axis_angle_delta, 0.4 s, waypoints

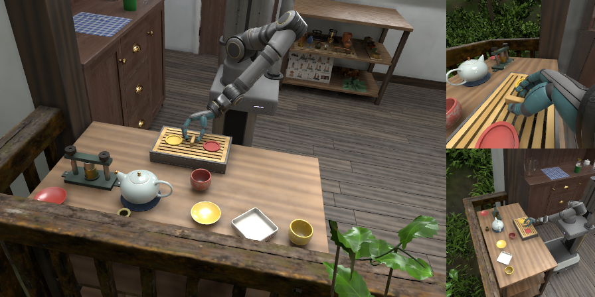R 483 -100 70, 76 -2 -65, 0 -100 4, 29, tips 13 18 105, 18 59 105, 4 60 106. Base. Camera 1425 90 768, -79 -7 -61, -15 98 9

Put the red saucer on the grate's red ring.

position: -2.1 0.0 8.9; rotation: 0.91 -0.36 -0.19 2.5; gripper: 2.9; thumb: 0.0 -0.1 0.0; index: 0.0 0.0 0.0; middle: 0.0 0.0 0.0
base: 0.0 0.0 0.0
